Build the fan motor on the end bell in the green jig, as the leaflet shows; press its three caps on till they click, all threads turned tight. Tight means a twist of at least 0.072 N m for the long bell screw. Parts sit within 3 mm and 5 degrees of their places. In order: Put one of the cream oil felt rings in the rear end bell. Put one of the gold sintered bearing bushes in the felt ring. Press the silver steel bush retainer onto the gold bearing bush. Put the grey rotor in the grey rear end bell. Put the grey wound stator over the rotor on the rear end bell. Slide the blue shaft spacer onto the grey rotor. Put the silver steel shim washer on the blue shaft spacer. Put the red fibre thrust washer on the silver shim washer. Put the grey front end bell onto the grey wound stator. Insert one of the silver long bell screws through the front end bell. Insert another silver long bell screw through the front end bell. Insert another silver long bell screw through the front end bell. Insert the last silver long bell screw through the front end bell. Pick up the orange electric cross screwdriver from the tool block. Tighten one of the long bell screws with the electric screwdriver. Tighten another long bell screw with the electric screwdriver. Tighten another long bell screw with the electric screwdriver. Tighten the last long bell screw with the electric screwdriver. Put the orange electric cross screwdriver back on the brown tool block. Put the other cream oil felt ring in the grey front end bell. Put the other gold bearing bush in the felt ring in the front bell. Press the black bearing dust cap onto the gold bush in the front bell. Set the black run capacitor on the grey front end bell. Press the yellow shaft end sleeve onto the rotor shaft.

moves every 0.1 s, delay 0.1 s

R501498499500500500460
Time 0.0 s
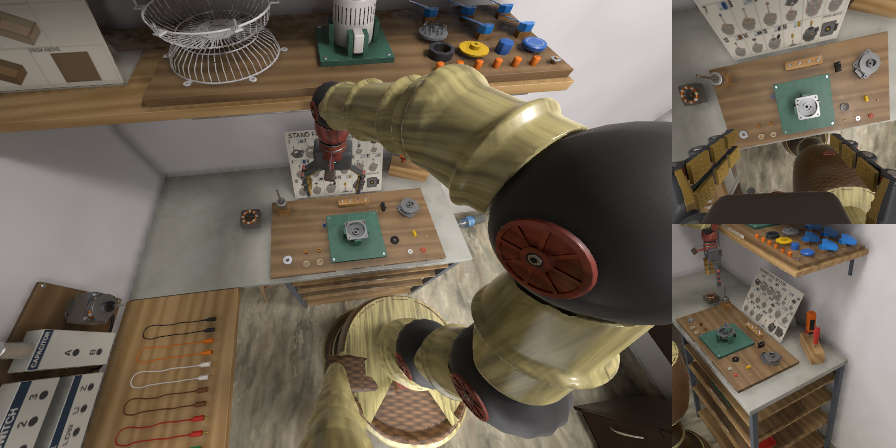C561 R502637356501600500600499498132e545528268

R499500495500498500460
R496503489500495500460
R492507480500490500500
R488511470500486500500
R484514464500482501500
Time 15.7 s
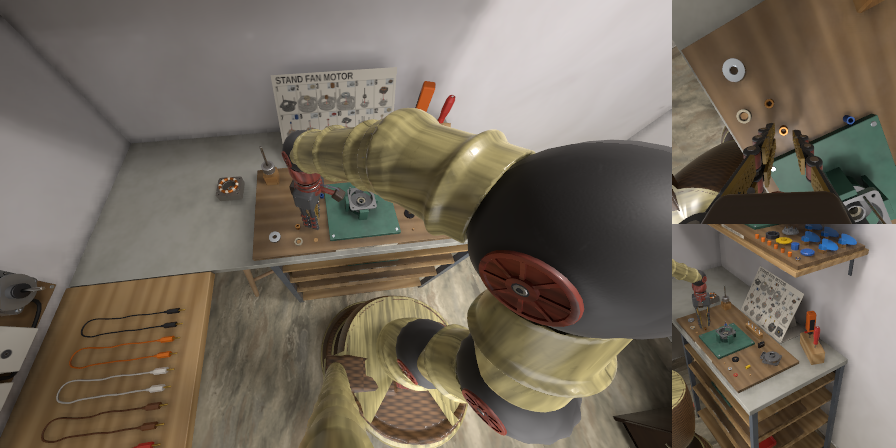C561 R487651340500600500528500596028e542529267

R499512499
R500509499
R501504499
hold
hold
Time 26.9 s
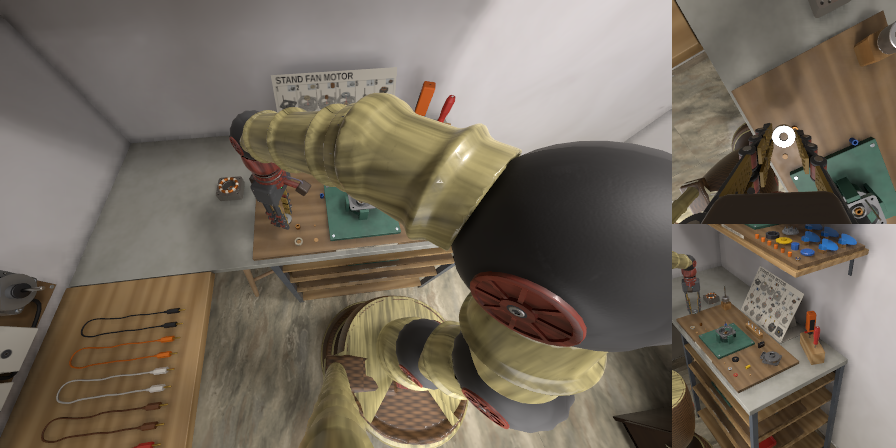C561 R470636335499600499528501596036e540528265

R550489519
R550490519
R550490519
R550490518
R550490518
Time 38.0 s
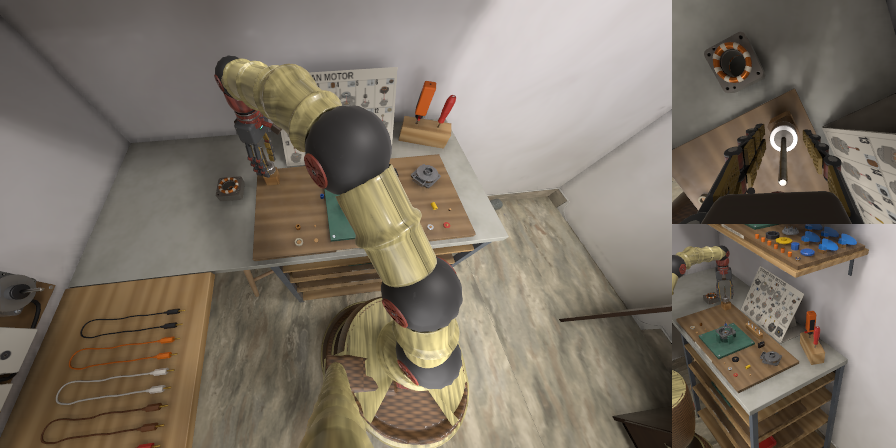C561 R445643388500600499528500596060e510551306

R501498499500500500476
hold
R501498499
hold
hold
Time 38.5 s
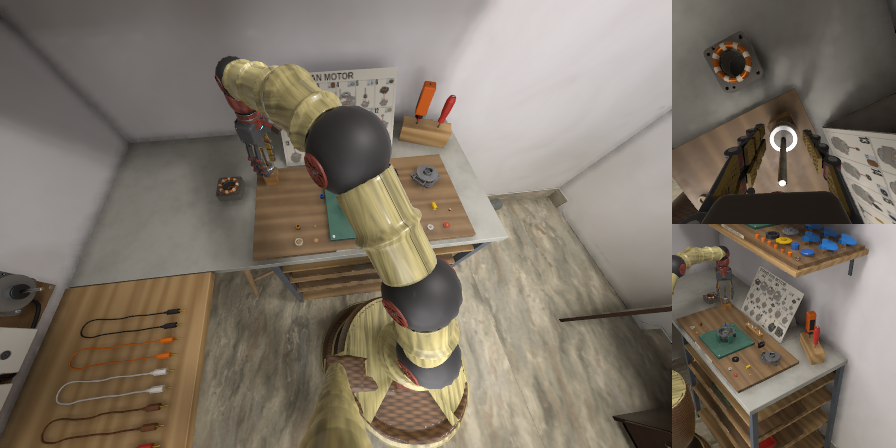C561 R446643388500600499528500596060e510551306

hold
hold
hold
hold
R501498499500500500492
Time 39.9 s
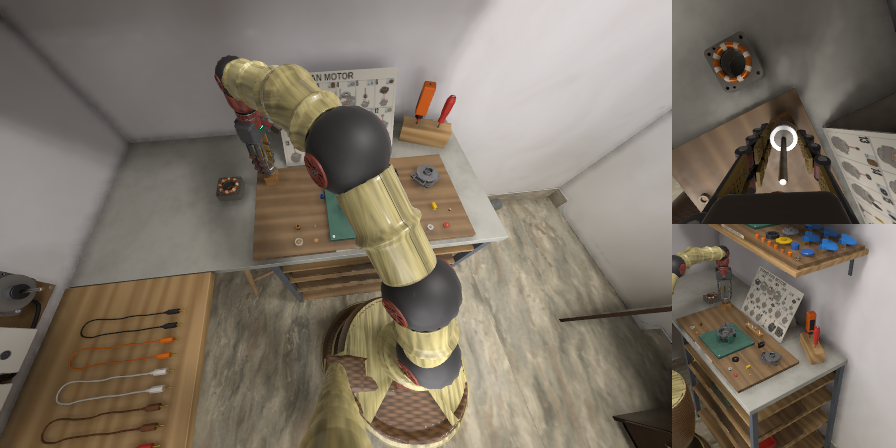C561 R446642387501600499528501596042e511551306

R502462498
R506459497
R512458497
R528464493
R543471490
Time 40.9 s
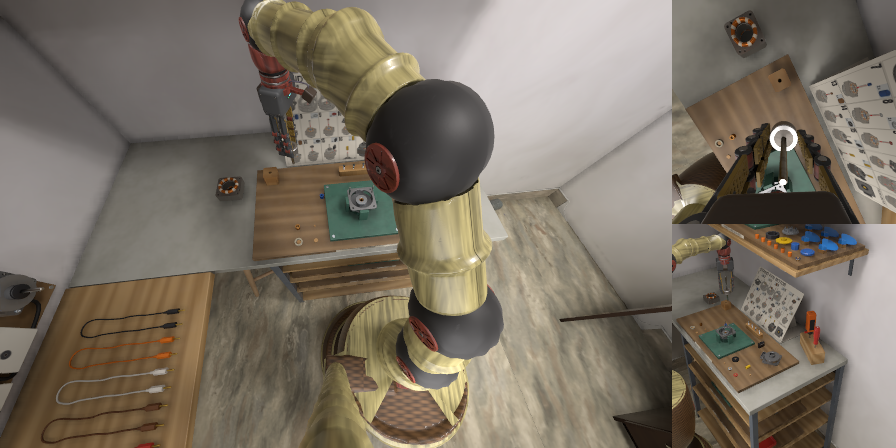C561 R473616382499600500528500596042e529536292

R556495486
R556494485
R555495483
R553495480
R551495476
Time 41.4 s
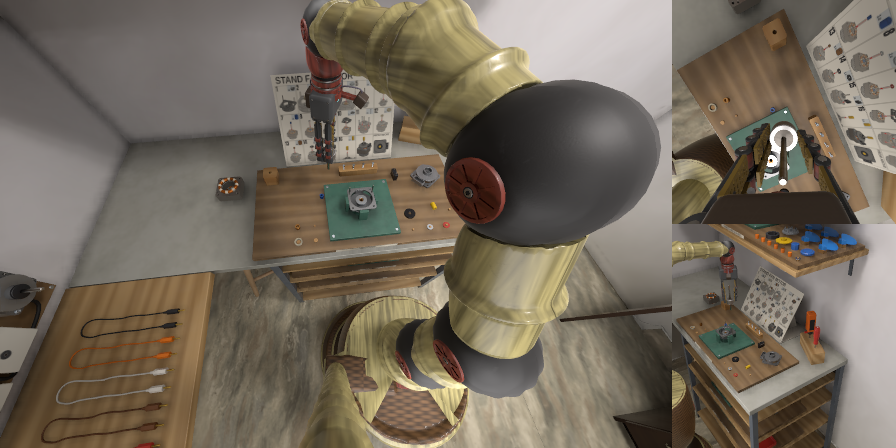C561 R501614375499600500528501596042e542529279

R545496470
R537500466
R527513468
R518524475
R510528486
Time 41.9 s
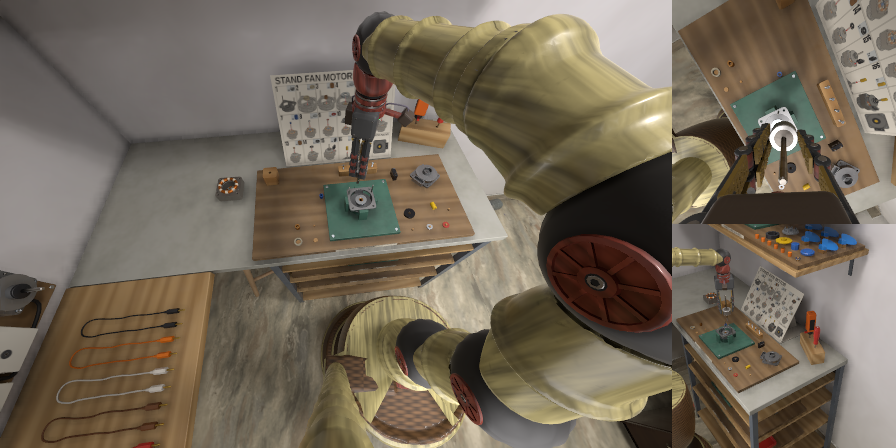C561 R522616361500600500528500596042e551526262

R505521495
R502511498
hold
R501497498500500500500
hold
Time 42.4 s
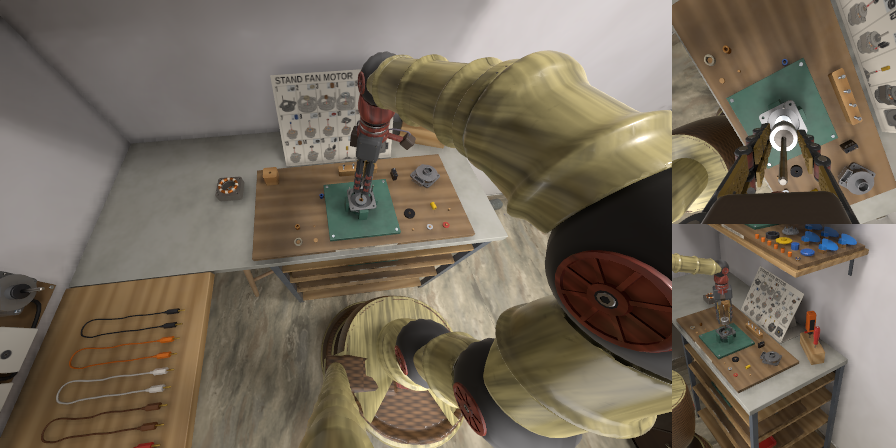C561 R525626358500600499528501596042e551526260

hold
hold
R501502499
R501506498
R501507498
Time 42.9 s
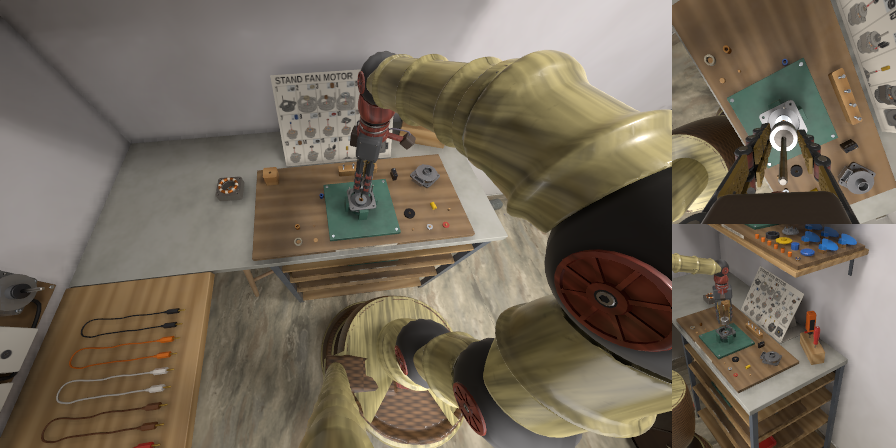C561 R525626358500600499528501596042e551526261

R500505499
R500504499
R501506499
R501513499
R501520499
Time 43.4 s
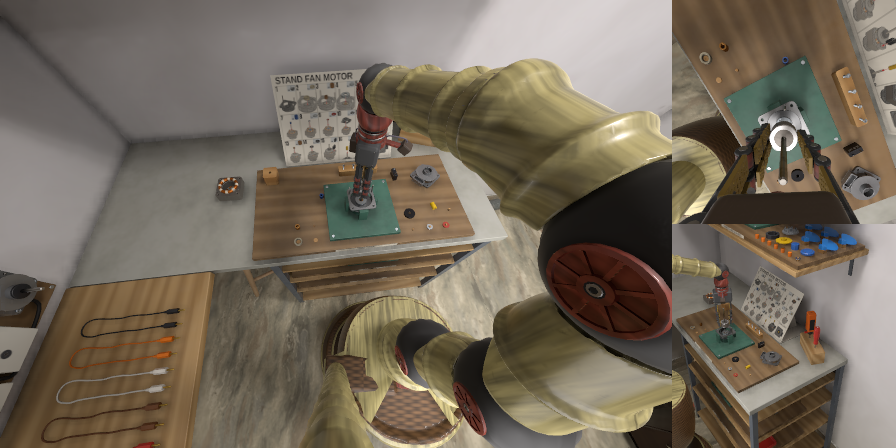C561 R524630357501600499528501596042e551527262

R501518498
R501511499
R501503499
hold
hold
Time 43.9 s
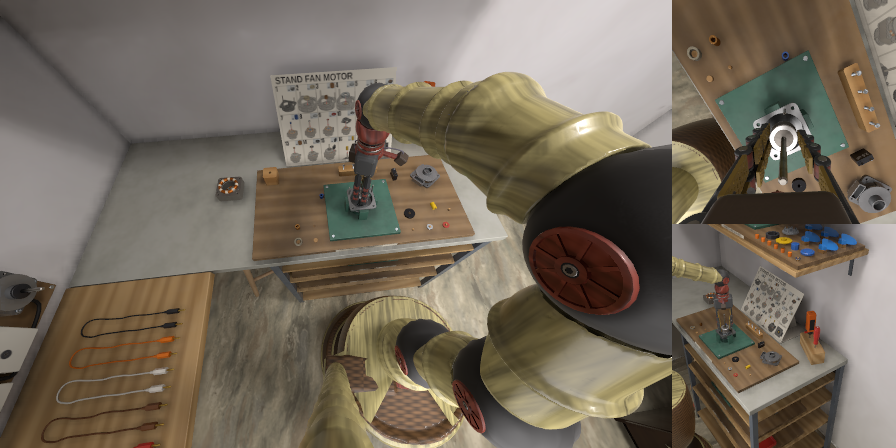C561 R524639357500600499528501596042e550528264

R501500499500500500510
hold
hold
hold
hold
hold
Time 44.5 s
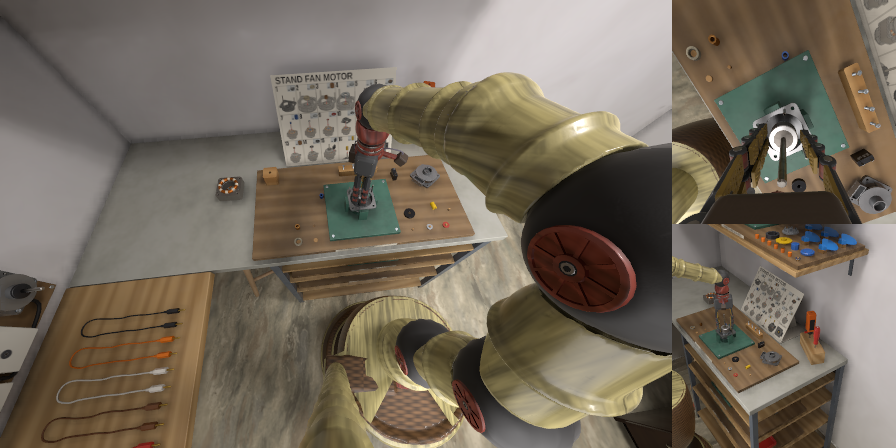C561 R524639358500600499528501596053e550528265

hold
hold
R501489499
R501478499
R501463499
R501453499
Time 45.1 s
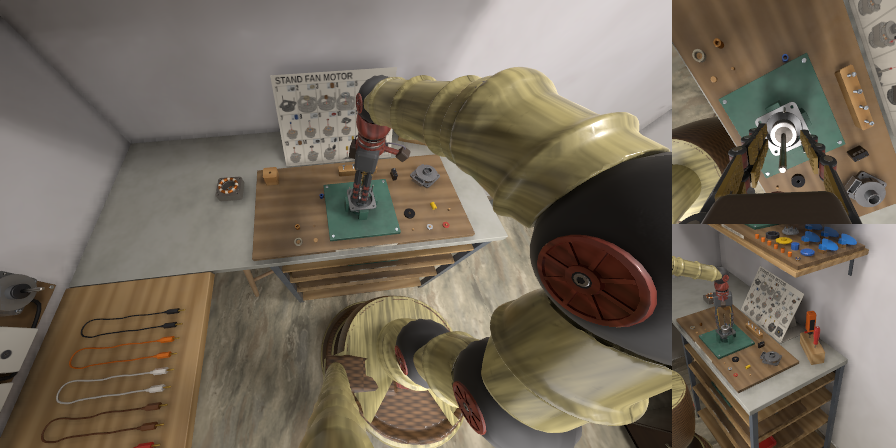C561 R525633357500600499528501596053e550527263

R500449500500499500500
R496454500500498500500
R486471502499494500500
R476489504499490500540
R470501505499486500540
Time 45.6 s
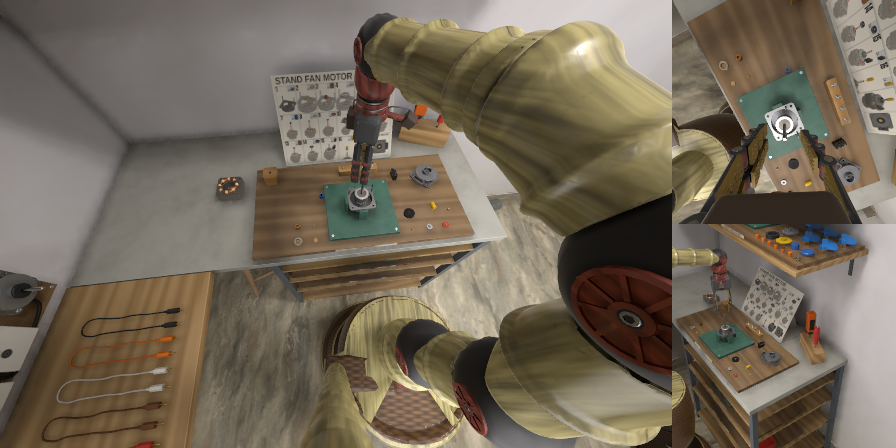C561 R520613359501600499522501597053e551525259

R469503505500483500540
R469503504500482501540
R469503504501483501540
R465505505501482501535
R459507506500481501500
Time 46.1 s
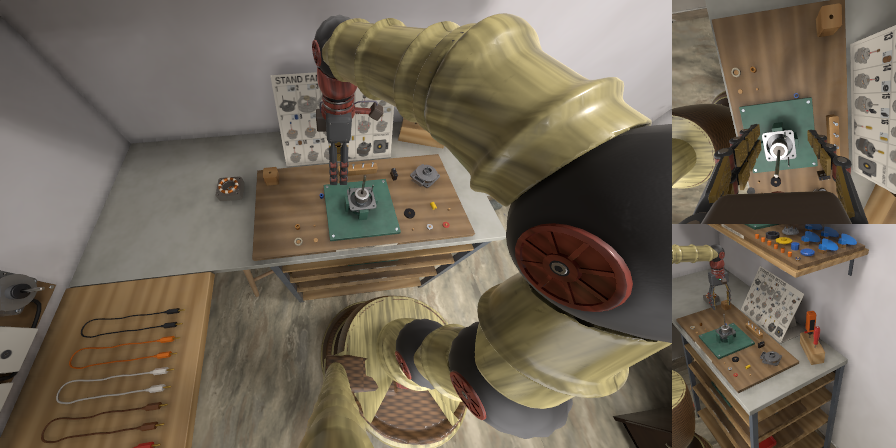C561 R504616361501600499493501600080e547526266

R453509508500479501500
R449510509500478501500
R448509508500477501500
R448509508500476502500
R448509508501476502500
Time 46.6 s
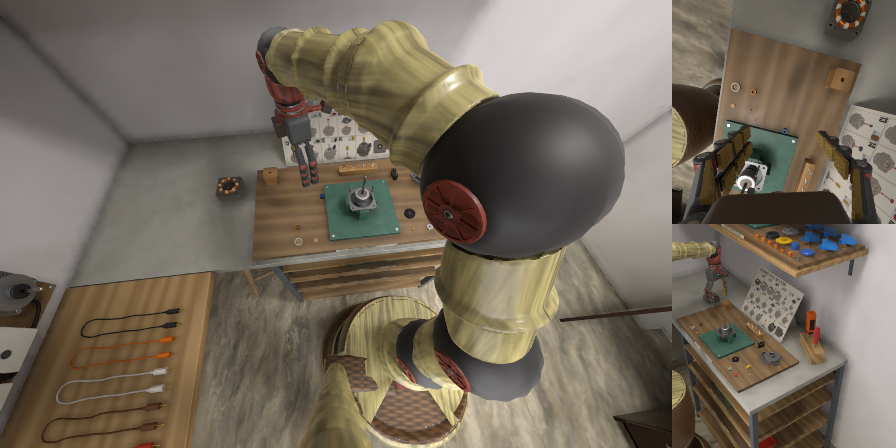C561 R478621365502600499454502589102e536530278

R448509509501477502500
R447509509501477501500
R447509509500477501500
R447509509500476502500
R448509509500476502500
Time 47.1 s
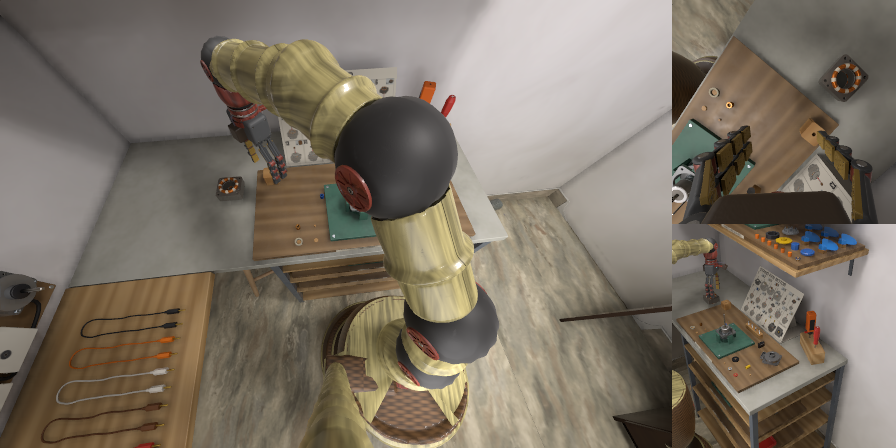C561 R450627370502600499422502562102e520538290

R448509509501477502500
R448510509501476502500
R448513508501474501500
R450517508500472501500
R457526507500473502500
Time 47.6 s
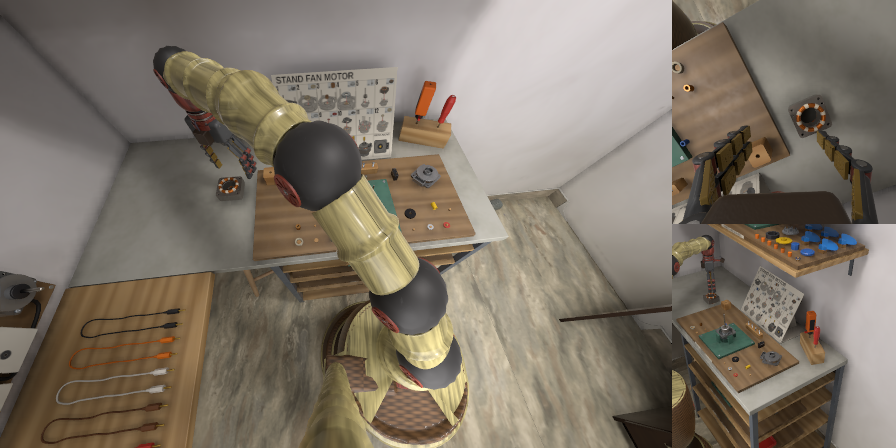C561 R425632374502600499403502526102e501553301

R466532506501475502500
R482530504501483502500
R494521501501491501500
R501510499
hold
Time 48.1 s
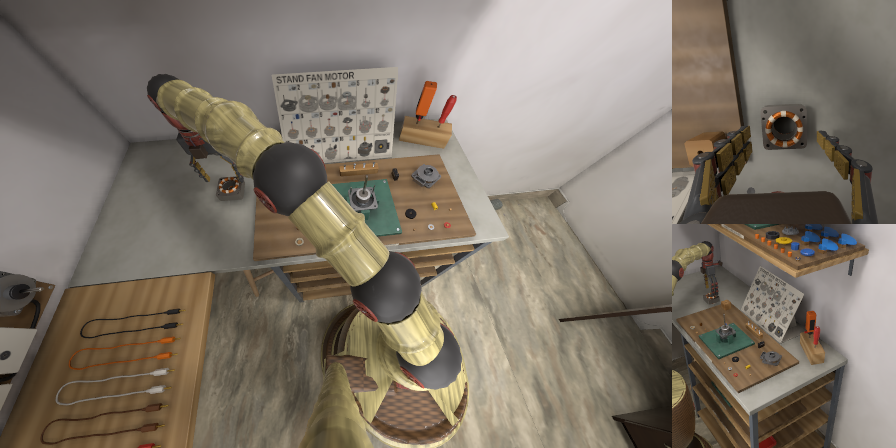C561 R410648376501600499401501489102e490566307

R501498499500500501500
hold
hold
hold
hold
R501505498
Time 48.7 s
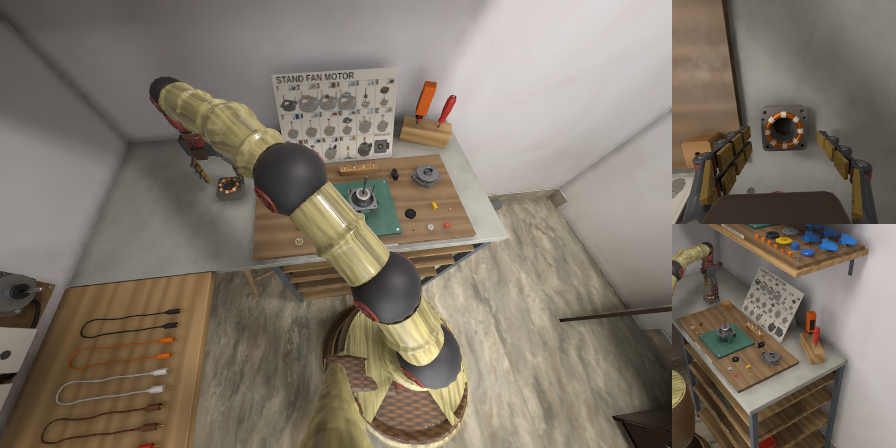C561 R410648376500600499401500489102e490566307

R500513497
R500521497
R501523498
R502519498
R502511498
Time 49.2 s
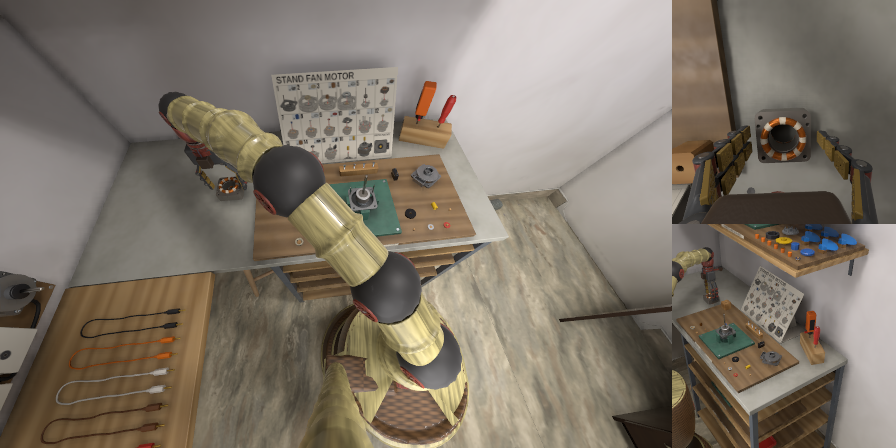C561 R410656376501600499401500489102e489568307

R501503499
hold
hold
R501498499500500500472
hold
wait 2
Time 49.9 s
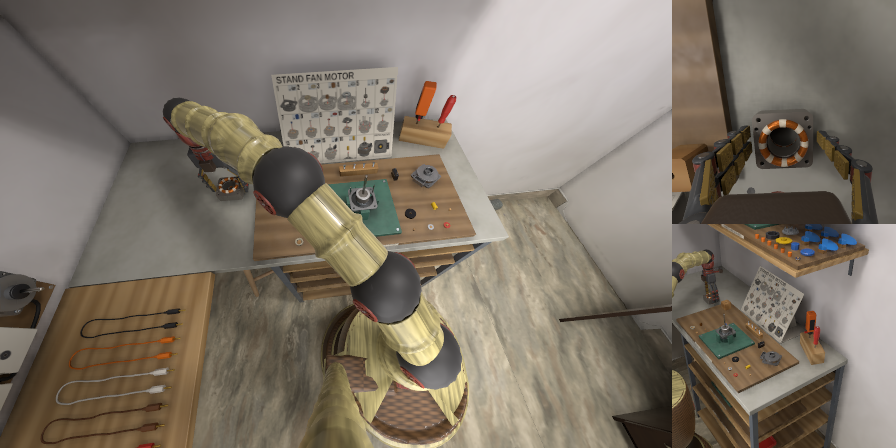C561 R410660375500600499401500489102e489568308

hold
hold
hold
hold
hold
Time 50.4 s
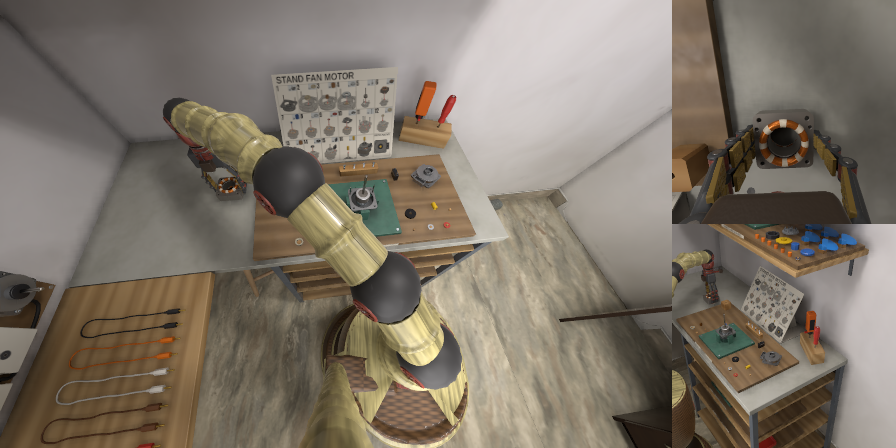C561 R410660376501600499401500489084e489568308

hold
hold
hold
R502489498501502500500
R505480498501505500500
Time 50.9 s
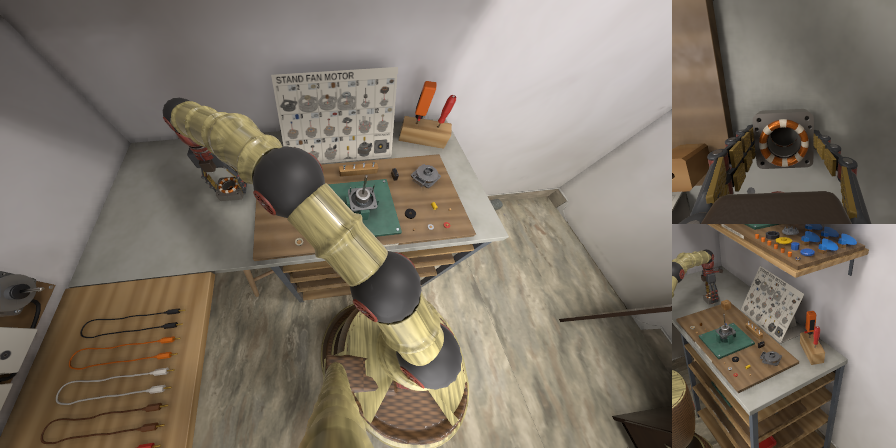C561 R410660375501600499401500489084e489568308

R516467496500513500500
R530460494500522501500
R541459492501529501500
R545465491500533500500
R547471491500534499500
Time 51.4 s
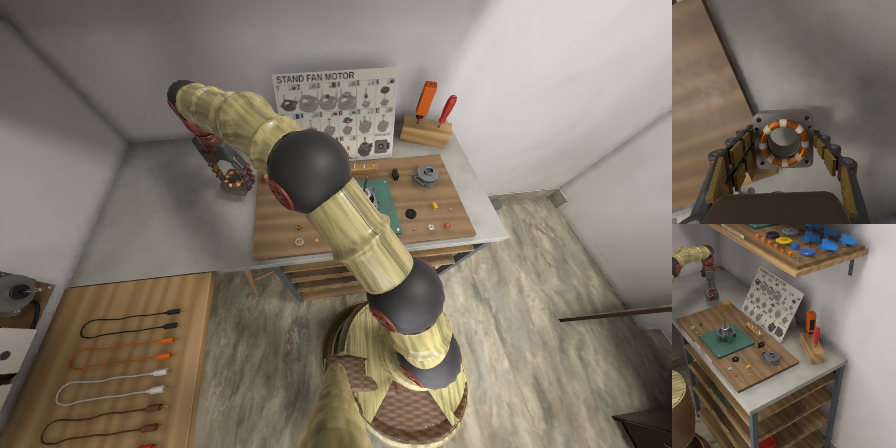C562 R423646373500600501403499524084e499556302

R550476491499533499500
R552475491500532499500
R553472490500532500500
R553473490500532499500
R553473490499532499500
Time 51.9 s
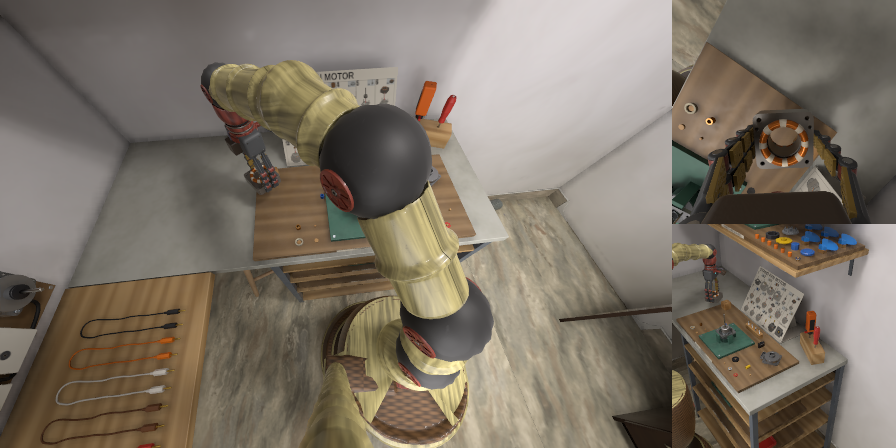C562 R446637369500600501430499571084e517541292

R552474490499532499500
R552474490500532500500
R553474491500531499500
R553474491499531499500
R553474491499532499500
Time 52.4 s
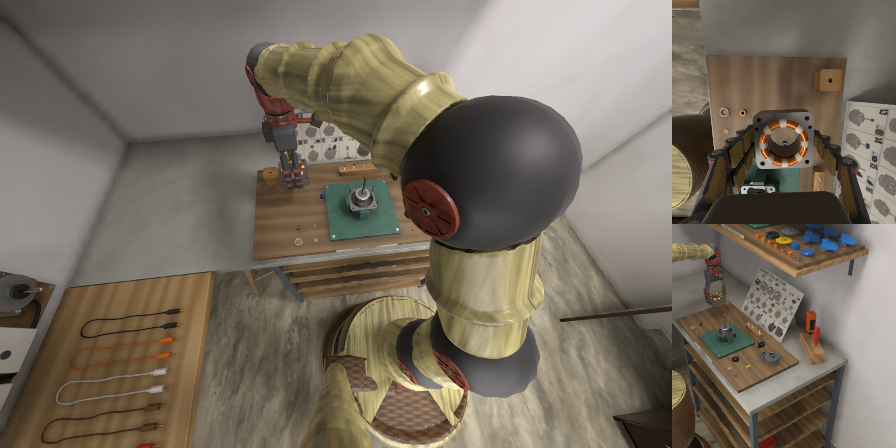C561 R476625365500600500486500599084e533532280

R552474491500534500500
R550474491500535500500
R548475491500534499500
R548475492500530499500
R548475492500527499500
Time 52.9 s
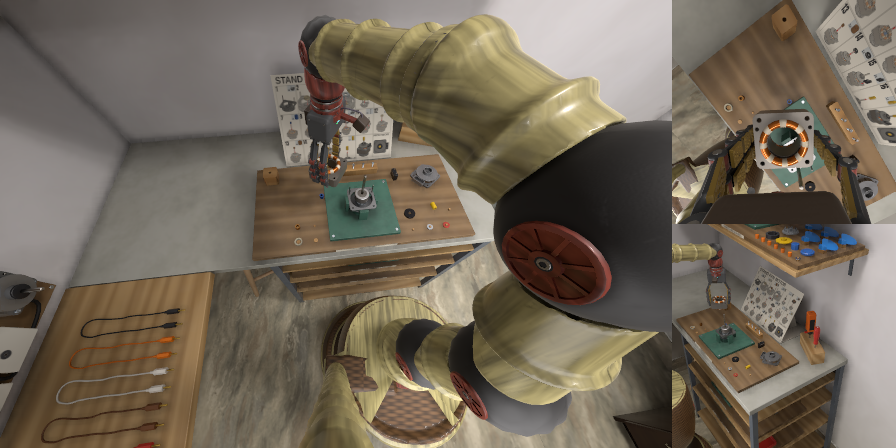C561 R499615361500600500541500591084e546527267

R548478491500527500500
R546484492500529499500
R535502494500531499500
R522520497500532499500
R511536498499533499500
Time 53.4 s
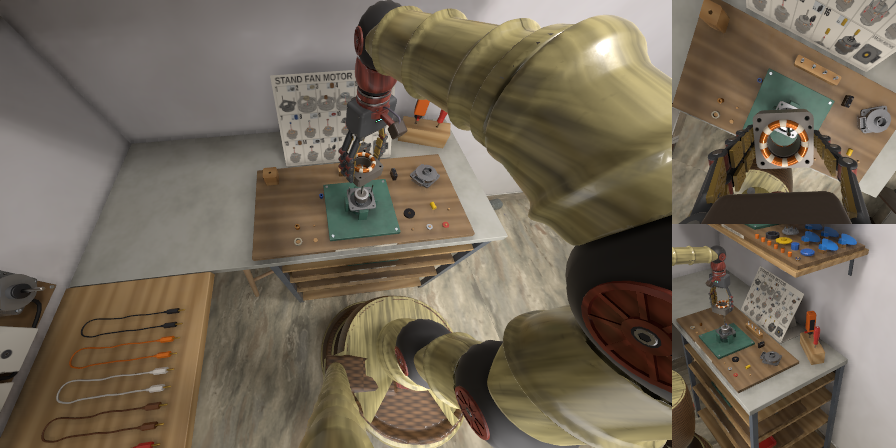C561 R522611358500600500584500554084e552525257

R506538499500532500500
R504531499500524500500
R503520499500514500500
R501508499500506500500
hold
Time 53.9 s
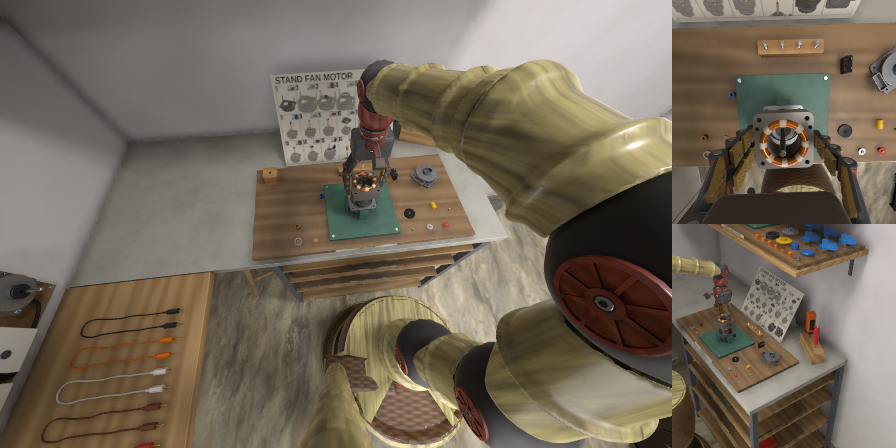C561 R525629357501600499599499514084e551527260

hold
hold
hold
hold
R501499499
R501502499
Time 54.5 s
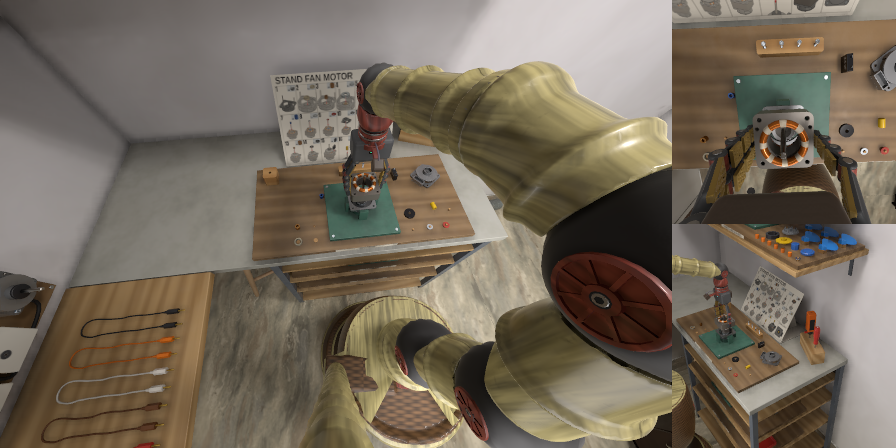C561 R525630357501600500599499514084e551527260

R501504499
R501504499501500501500
R501510498
R501516498
R501516498
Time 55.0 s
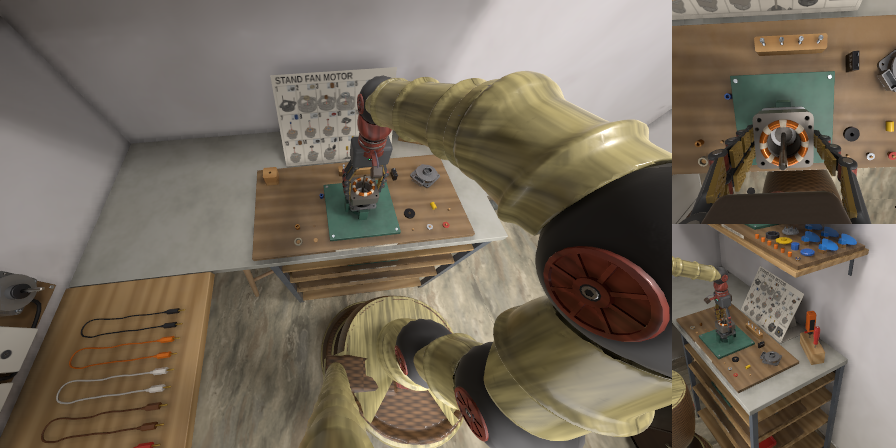C561 R525636357500600500599500514084e551527261

R501510499
R501502499
hold
hold
R501499499500500500510
